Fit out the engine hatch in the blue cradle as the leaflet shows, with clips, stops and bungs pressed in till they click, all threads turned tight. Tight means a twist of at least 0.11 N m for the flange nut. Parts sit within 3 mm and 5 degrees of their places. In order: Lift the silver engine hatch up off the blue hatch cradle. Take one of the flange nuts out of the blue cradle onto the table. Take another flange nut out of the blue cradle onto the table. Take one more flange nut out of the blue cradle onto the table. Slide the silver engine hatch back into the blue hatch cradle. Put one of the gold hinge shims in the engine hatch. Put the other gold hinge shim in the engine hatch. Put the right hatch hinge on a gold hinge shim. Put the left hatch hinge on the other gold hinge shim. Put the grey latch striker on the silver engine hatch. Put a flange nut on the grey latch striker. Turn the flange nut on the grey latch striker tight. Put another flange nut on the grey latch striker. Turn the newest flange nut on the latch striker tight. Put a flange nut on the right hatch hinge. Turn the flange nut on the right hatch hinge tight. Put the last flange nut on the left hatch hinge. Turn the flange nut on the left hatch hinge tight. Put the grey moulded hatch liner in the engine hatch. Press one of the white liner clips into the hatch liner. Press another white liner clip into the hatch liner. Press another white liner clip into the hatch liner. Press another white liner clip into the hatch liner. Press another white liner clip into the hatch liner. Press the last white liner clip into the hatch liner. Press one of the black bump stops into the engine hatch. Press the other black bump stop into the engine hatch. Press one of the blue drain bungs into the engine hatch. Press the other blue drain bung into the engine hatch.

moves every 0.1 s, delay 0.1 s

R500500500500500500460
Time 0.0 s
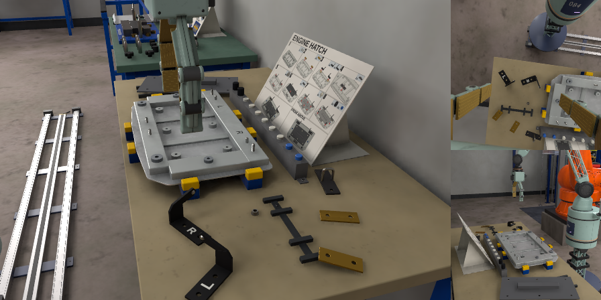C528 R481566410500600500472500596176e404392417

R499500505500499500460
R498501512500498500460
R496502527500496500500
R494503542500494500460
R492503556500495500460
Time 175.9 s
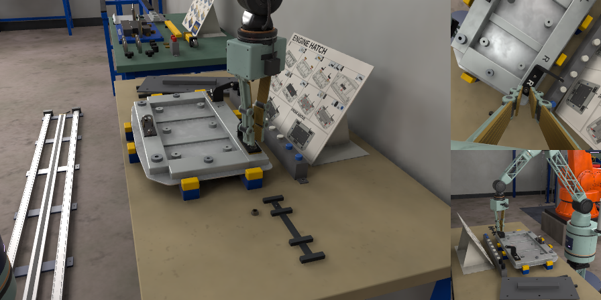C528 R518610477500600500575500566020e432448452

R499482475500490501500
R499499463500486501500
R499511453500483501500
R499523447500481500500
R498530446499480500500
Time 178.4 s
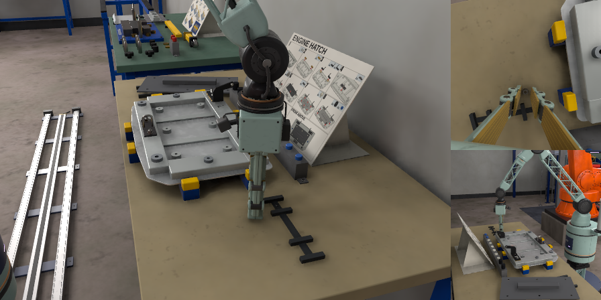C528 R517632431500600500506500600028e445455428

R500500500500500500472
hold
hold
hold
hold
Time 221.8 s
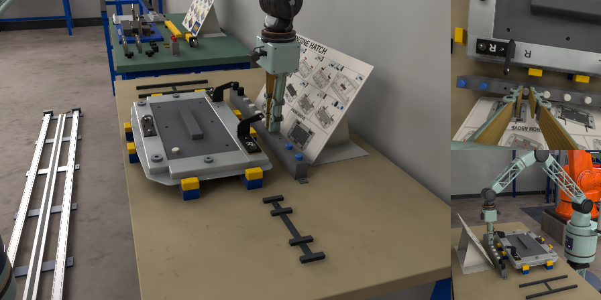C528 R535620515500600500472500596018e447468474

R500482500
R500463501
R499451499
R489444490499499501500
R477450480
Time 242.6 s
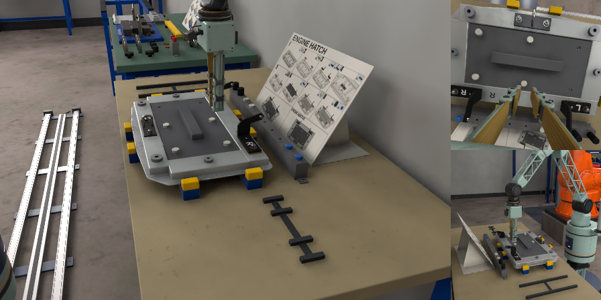C528 R494608530500600500472500596031e419447479

R543505544
R544509545
R543512544
R540514540
R529519529
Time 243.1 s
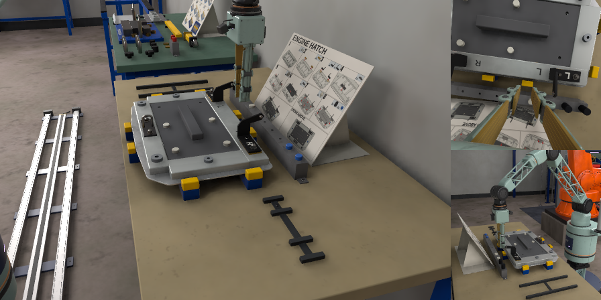C528 R516610552498600499472501596032e433464492

R518524518
R507522508
R503516504
R500508501
R500503500
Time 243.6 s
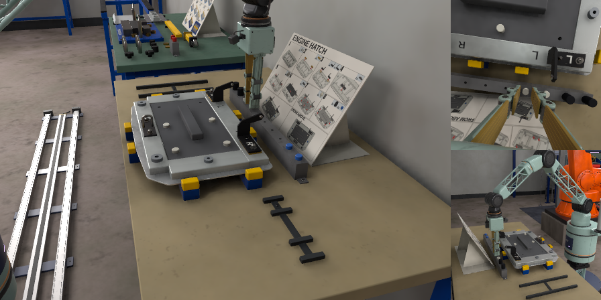C528 R522619558499600499472500596032e440476499

hold
hold
R500501500500500500476
hold
hold
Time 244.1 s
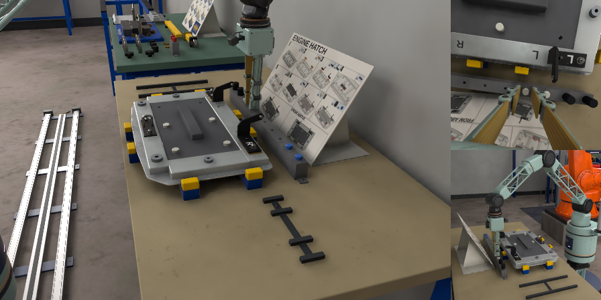C528 R522620558500600500472500596029e440475498

hold
hold
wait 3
R500493500
R500483500
R500466500
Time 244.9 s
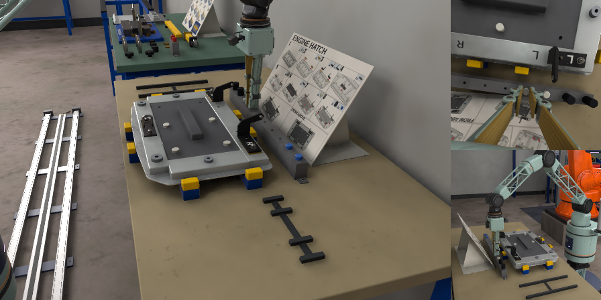C528 R522619558500600500472500596018e440475498

R499454501
R491449500
R481453499
R466464498499501501500
R453474498
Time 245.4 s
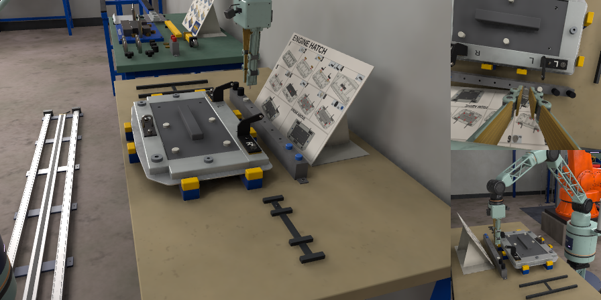C528 R519598558501600501472499596018e432464494

R442487498499501501500
R436496498
R433504497
R433508497
R433510497
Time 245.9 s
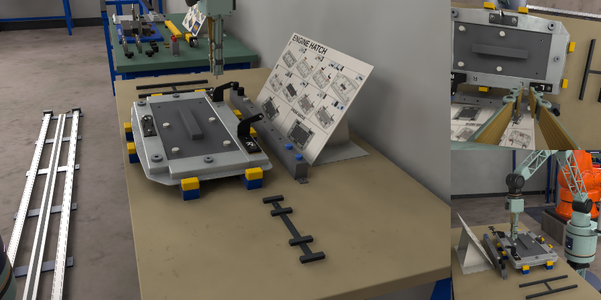C528 R490591557502600501473500596018e411447489

R435511497
R435516496
R440521497500499502500
R453529498
R467532498
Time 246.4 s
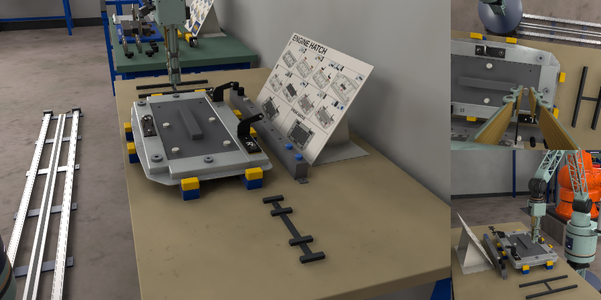C528 R457599555502600500473500596018e394438488

R483529499500499503500
R493519500
R499509500
hold
hold
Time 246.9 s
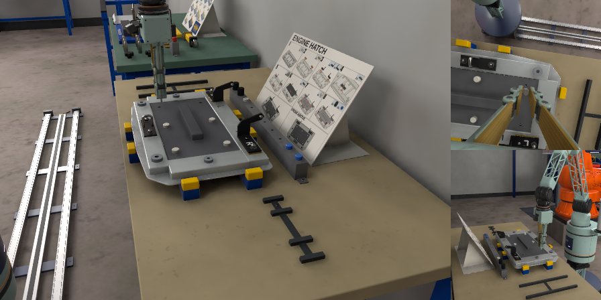C528 R447610555500600500472500596018e395441492

hold
R496501498
R493503497
R494506498
R498508500
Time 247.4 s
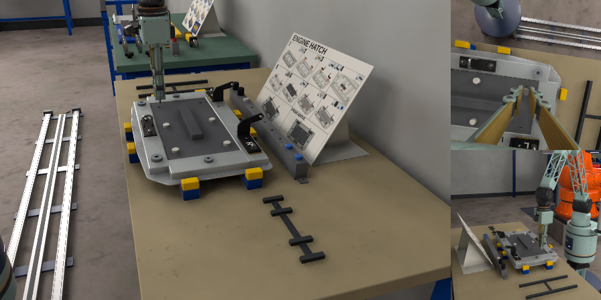C528 R446611554500600500472500596018e394440492

R499509500
R500509500
R500508500
R500508500
R500507500
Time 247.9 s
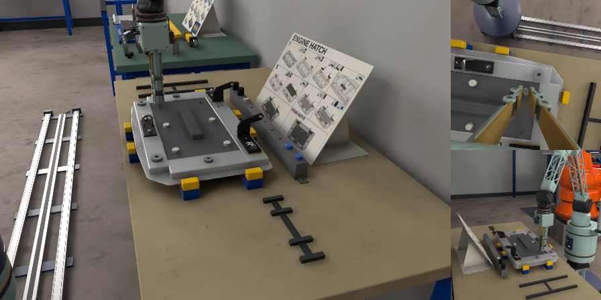C528 R446615554500600500472500596018e396442494

R500508500
R500508500
R500508500
R500508500
hold
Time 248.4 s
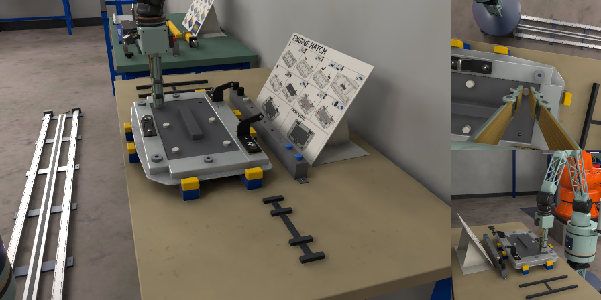C528 R445618554500600500472500596018e396443495

hold
R500503500
R500498500
R500497500
hold
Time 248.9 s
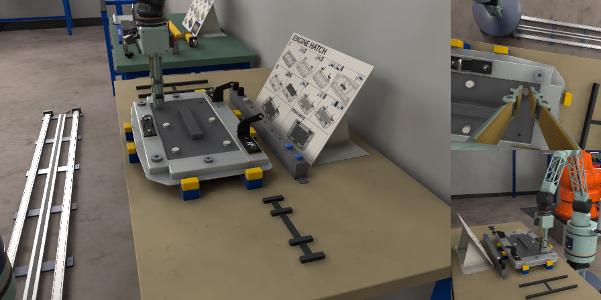C528 R445618554500600500472500596018e396443495

hold
R500497500500500500511
hold
hold
hold
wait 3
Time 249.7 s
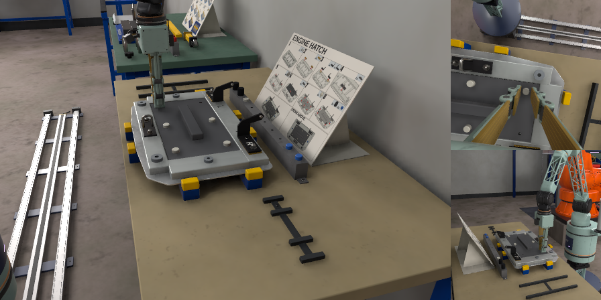C528 R445617554500600500472500596029e396443495

hold
R500493500
R502484501500500500503
R513472503500501500500
R527467506
R544470511
R555477514499501500500
